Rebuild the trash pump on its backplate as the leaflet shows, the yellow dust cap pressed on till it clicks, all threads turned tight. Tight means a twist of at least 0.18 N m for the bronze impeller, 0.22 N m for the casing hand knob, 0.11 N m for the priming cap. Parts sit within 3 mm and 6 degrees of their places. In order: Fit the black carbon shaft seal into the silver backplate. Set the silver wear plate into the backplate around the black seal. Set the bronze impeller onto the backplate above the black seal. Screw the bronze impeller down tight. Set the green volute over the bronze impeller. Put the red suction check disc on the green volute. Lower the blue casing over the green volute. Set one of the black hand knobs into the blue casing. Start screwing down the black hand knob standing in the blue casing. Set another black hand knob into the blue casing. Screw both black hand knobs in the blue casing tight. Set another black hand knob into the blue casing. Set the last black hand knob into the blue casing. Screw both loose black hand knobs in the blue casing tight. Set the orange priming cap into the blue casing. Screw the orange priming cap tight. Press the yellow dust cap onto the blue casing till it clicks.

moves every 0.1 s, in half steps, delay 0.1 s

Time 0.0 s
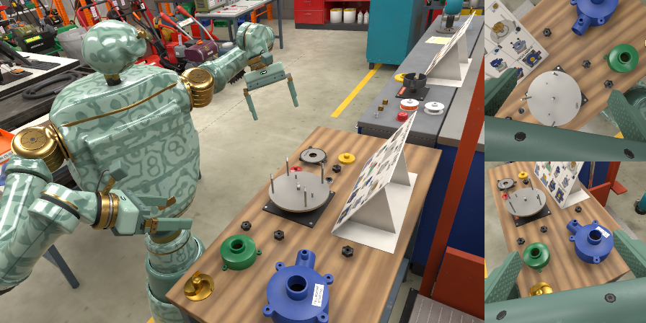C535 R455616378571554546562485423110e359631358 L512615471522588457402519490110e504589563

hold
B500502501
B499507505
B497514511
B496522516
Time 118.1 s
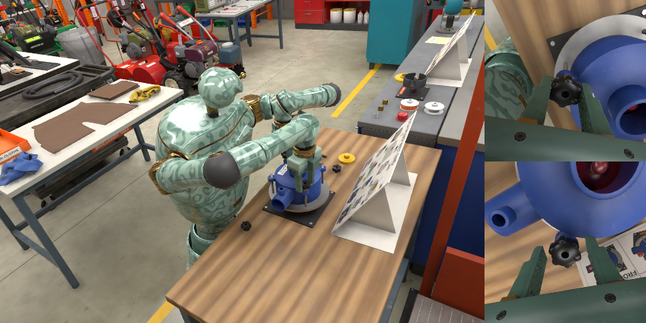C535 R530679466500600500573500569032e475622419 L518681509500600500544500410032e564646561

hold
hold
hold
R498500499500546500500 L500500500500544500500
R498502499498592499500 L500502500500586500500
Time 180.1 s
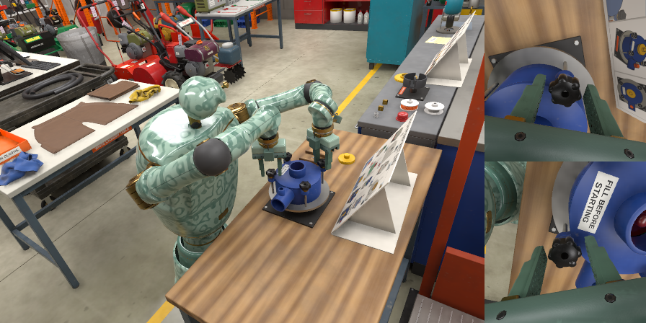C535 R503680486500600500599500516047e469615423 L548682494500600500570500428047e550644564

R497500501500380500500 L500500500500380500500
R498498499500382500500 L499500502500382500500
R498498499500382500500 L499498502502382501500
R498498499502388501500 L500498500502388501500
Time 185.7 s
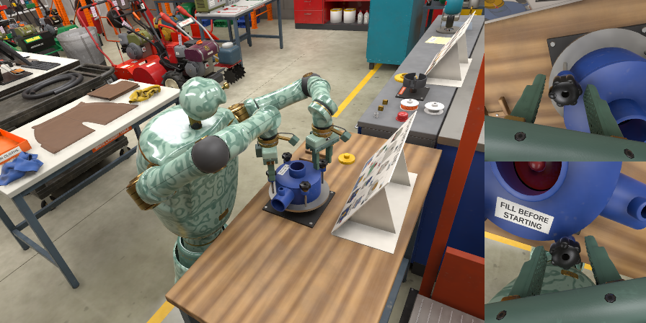C535 R503681486500600500523500403047e468614424 L548682494500600500433500426047e549637566

R500500500500382500500 L498498499500382500500
R499500502500382500500 L498498499500382500500
R499500502502380501500 L498500499502380501500
R497498501502380501500 L500500500502380501500
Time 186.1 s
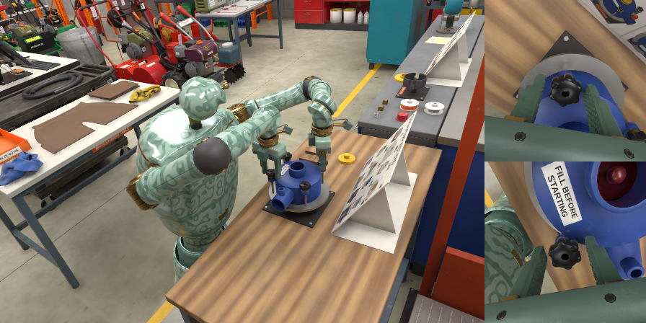C535 R503681487500600500589500454047e469615424 L548682494500600500512500401047e549641565

R498498499502380501500 L500500500500380500500
R497498501500380500500 L498500499500380500500
R497500501500380500500 L498498499500382500500
R497500501500380500500 L500498500500382500500
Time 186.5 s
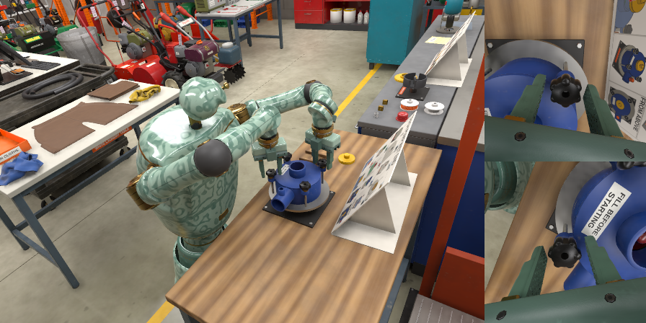C535 R503681487500600500593500538047e469616423 L548682494500600500583500445047e550645564

R498500499502380501500 L500500500500380500500
R500498500502382501500 L500500500500380500500
R500498500500388500500 L500500500502388501500
R498498499500420500500 L499500502502422501500
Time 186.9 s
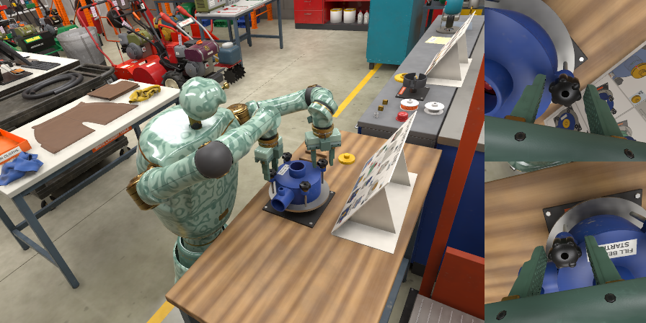C535 R503681486500600500534500594047e470616423 L548682494500600500597500526047e551649563

R498500499500458500460 L499498502500458500460
R498500499500484500460 L498498499500484500460
R499500502500496500460 L498498499500496500461
R499500502500500500490
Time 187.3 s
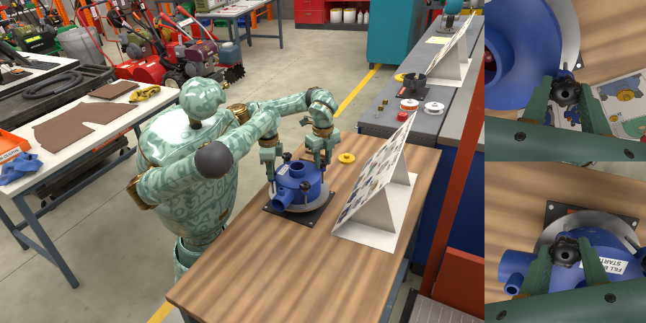C535 R503681486500600500515500599032e470617423 L548682494500600500590500544032e551650563

R499500502500510500490 L500500500500510500500
R499500502500550500490 L500500500500550500500
R499500502500592500500 L498500499500594500500
R499500502498616499500 L498500499500616500500
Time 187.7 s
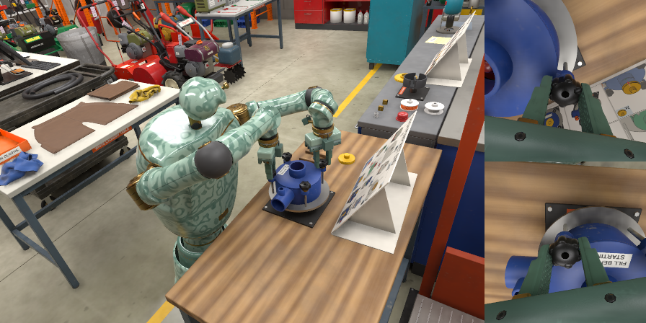C535 R503681486500600500546500589032e470616423 L548682494500600500599500512032e551648563

R499500502498622499500 L498500499498620499500
R499500502498622499500e497492505 L497500501498622499500
R499500502498622499500 L497500501498622499500
R499500502497622501500 L497500501498622499500
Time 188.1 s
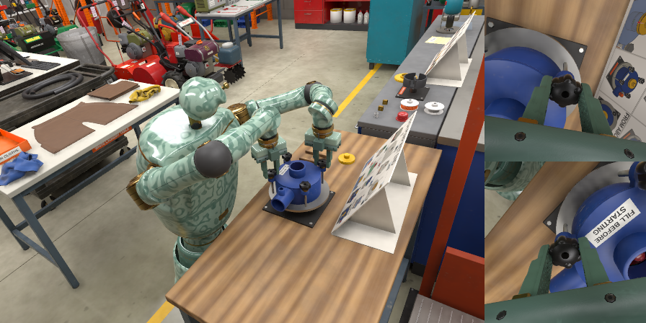C535 R503681486500600501598500522032e469615423 L548683494500600501573500432032e550643565

R501500503497622501500 L497500501498622499500
R502500501497622501500 L497500501497622501500
R502500501498622499500 L497500501499622502500
R502500501498622499500 L497500501499622502500
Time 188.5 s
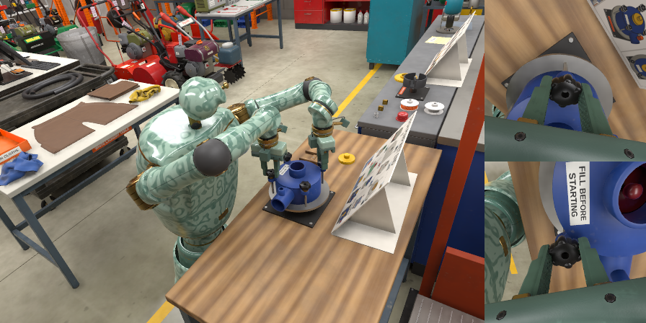C535 R503681486500600500580500439032e469615423 L548683494500600501495501400032e549640565

R502500501498622499500 L497500501499620502500
R502500501497622501500e496488509 L497500501499620502500
R502500501497622501500 L497500501499622502500
R500500500497622501500 L497500501499622502500
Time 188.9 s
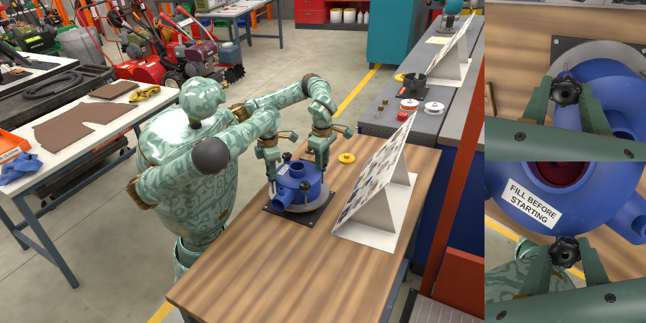C535 R503681486500600501505501400032e468613424 L548683494501600501420501440032e548636566

R500500500497622501500 L499500502499622502500
R500500500497622501500 L499500502499622502500
R501500498497622501500 L499500502499622502500
R501500498497620501500 L499500502499620502500
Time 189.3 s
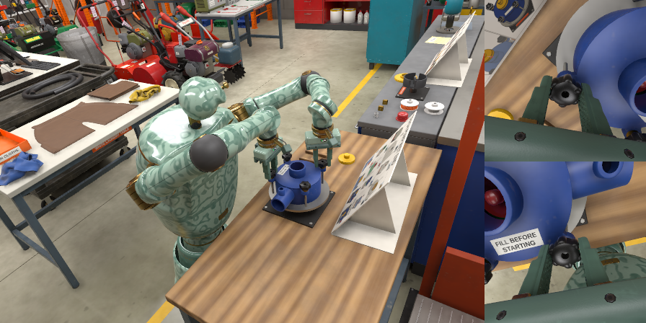C535 R503681486501600501426501432032e467612425 L548683494501600500403501523032e547634567

R501500498497620501500 L499500502499620502500
R500500500496622503500 L500500500500622500500
R498500499498622504500 L500500500500622500500
R498500499499622502500 L500500500500622500500
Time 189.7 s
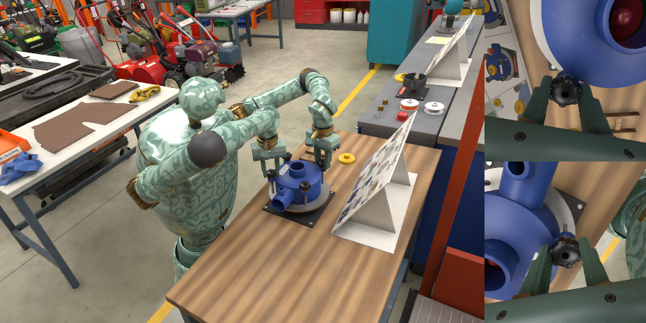C535 R503681486501600500401501512032e466610426 L548683494500600500455500589032e547632567

R498500499499614502500 L500500500500614500500
R498500499499574502500 L500500500500572500500
L500500500500530500500
hold
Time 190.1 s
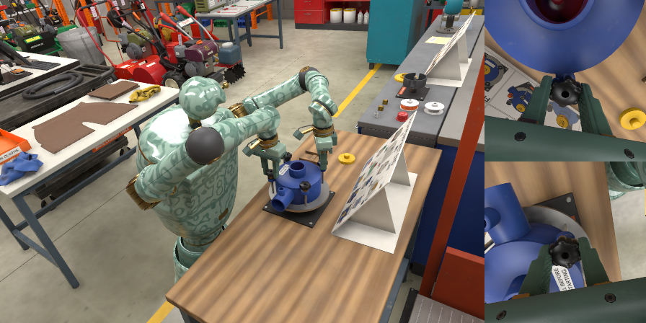C535 R503681486501600500421501561032e465608427 L548683494500600500505500600032e546630567

hold
R498500499499502502515
hold
hold
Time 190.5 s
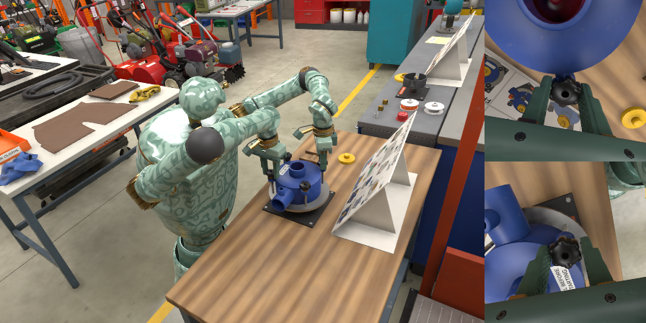C535 R503681486501600500421500562047e465608427 L548683494500600500505500600032e546630567

hold
R500498500500496500500
R500498500500464500500
R500498500502430501500
R500500500502414501500
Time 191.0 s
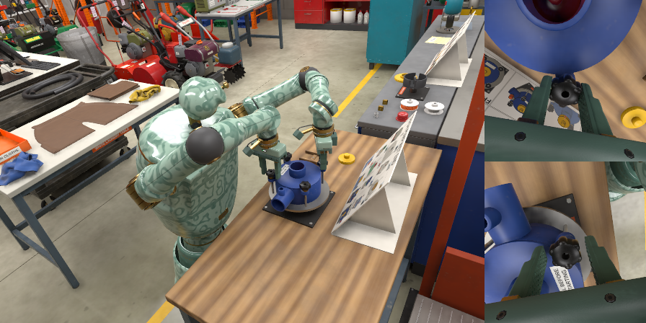C535 R503681486500600500412500548047e466609426 L548683494500600500506500600032e546630567

R500500500500410500500
R500500500500410500500
R499500502500414500500
R500500500500438500500
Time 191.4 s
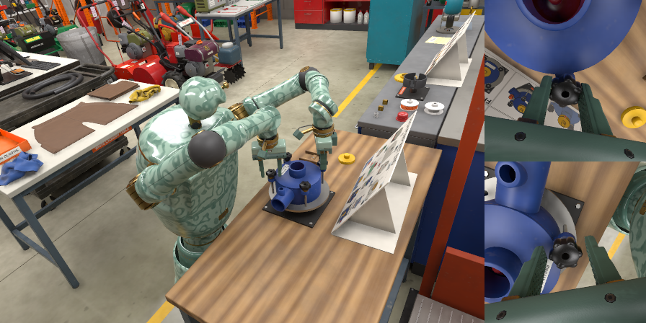C535 R503681486500600500401500486047e467611425 L548683494500600501506500600032e546630567

R500500500500466500460
R500498500500486500460
R499498502500496500460
R499498502500500500490
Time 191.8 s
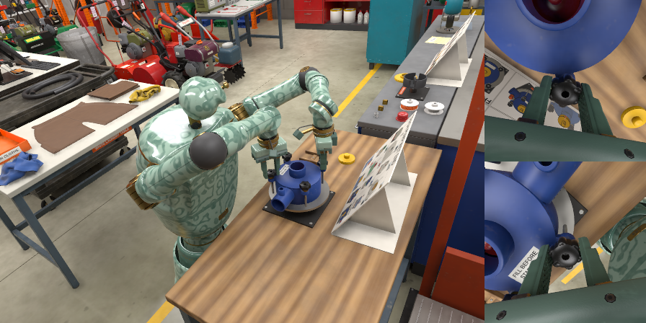C535 R503681486500600500407500463032e467611425 L548683494500600501506499600032e546630567

R499498502500504500490
R499498502500524500490
R499498502500542500500
R499498502500536500500
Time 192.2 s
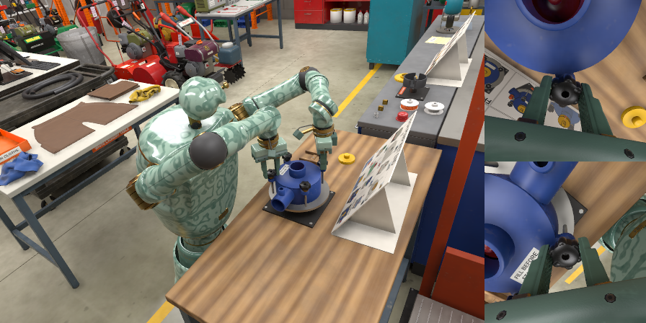C535 R503681486500600500403500476032e467611425 L548683494500600501506499600032e546630567

hold
hold
hold
R499498502500506500500
hold
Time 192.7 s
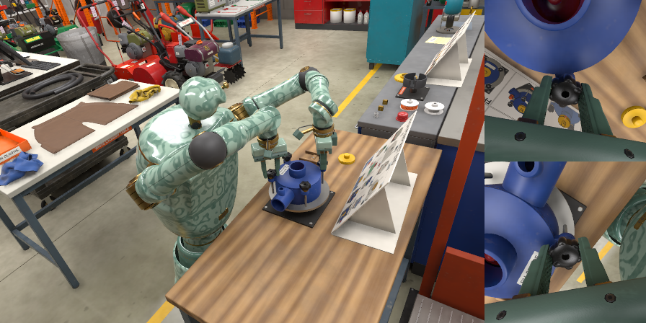C535 R503681486500600500402500481032e467611426 L548683494500600501506499600032e546630567

hold
R499498502500504500516 L500498500500502500516
hold
hold
L497500501
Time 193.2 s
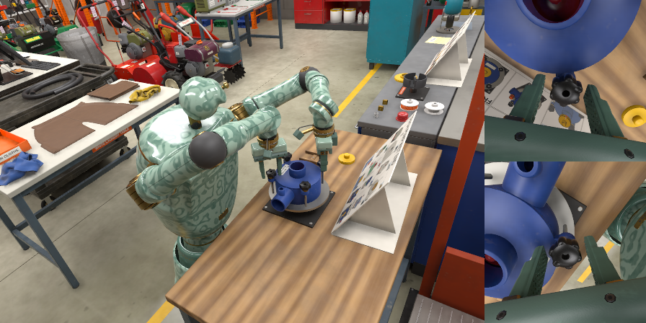C535 R503681486500600500402500482048e467611426 L548683494500600501507499600048e546630567

R498488499500502500500 L497488501
R500466500 L497468501
R502456487499500497500 L503458508497488496500
R505464467501498494500 L511466519496468491500
